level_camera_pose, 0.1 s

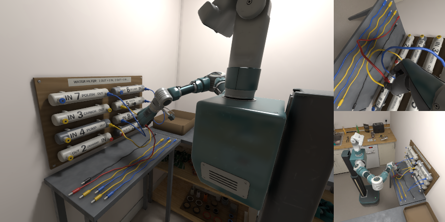R -104 312 806, -11 68 73, -79 39 -48, 1, tips 15 36 125, 16 59 126, 7 45 63, -10 43 56, -22 42 51. Base. Camera 505, 1 27 96, 100 -5 0
R474578452489568573421539452001t500500500i500500500m500500500r500500500l500500500 B500500500

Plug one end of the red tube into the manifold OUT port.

R464585454483567572432545442000t503521492i504480492m500500501
